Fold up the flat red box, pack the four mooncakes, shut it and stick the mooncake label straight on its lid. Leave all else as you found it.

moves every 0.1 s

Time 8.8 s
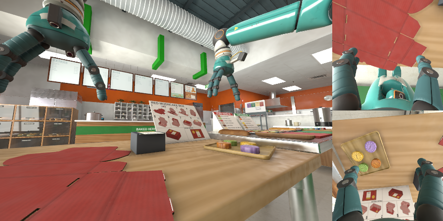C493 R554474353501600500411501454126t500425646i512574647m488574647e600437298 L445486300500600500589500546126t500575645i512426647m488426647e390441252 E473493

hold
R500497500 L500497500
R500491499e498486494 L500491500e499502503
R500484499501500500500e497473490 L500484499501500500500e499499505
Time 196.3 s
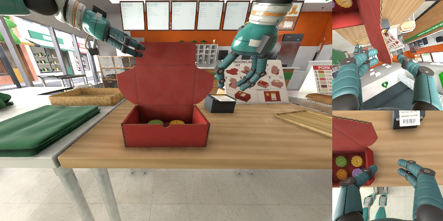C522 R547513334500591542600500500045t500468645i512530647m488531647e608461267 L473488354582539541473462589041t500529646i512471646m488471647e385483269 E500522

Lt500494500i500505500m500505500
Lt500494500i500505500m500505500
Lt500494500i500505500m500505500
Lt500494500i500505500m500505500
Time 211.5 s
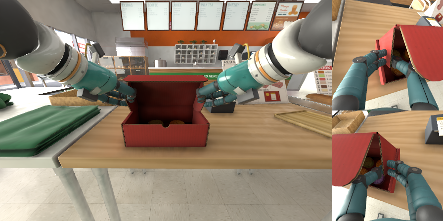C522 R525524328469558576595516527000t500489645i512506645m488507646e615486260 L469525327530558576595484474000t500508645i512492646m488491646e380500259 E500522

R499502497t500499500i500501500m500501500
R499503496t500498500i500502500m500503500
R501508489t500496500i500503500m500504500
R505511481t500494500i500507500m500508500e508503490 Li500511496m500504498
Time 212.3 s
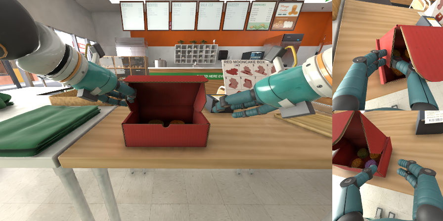C522 R539526316471560575596517524050t500465646i512533647m488532647e624481248 L469525327531558576595484474000t500508645i512492646m488491645e380500260 E500522

R524479499489516496500i500507500m500508500
R511476502484524494500
R503474503482528494500t500499500
R502474502481528494500
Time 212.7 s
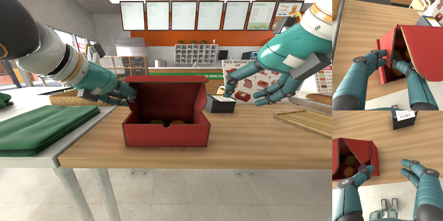C522 R545516316500577564598511486058t500462646i512537646m488537647e619473257 L469525327531558576595484474000t500508645i512492646m488491645e381500260 E500522

R502473503481528494500
R499474504483527497500e464479533
R491476506486526507500e473476521
R484479508491526517500e483483512
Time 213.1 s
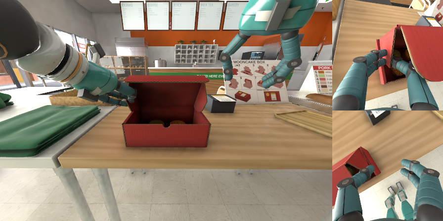C522 R543505317517590540584508447059t500462646i512538646m488537647e605464270 L469525327531558576595484474000t500508645i512492646m488491645e381500259 E500522

R481481509493526521500
R480481510493525522500
R479480510494525522500
R478482510494525521500
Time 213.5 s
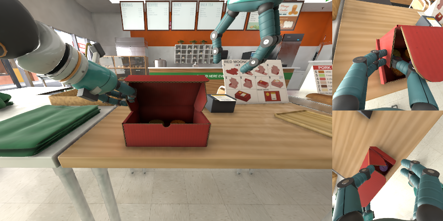C522 R534497320499596528552525418059t500462646i512538646m488537647e601463274 L469525327531558576595484474000t500508645i512492646m488491645e381500260 E500522

R471489511494525515500
R463495512494526509500 Lt500488494
R455502513494526503500
R452505513494525500500
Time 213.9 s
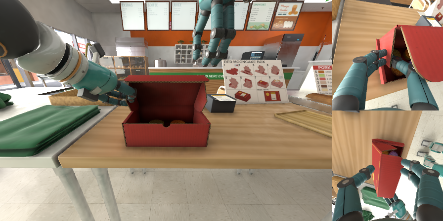C522 R517496325497598520515521403059t500462646i512538646m488537647e586462281 L469525327531558576595484474000t500508645i512492646m488491645e381500260 E500522

R460511510495518499500
R473515506496511499500
R482519504497505500500
R486519503498501500500
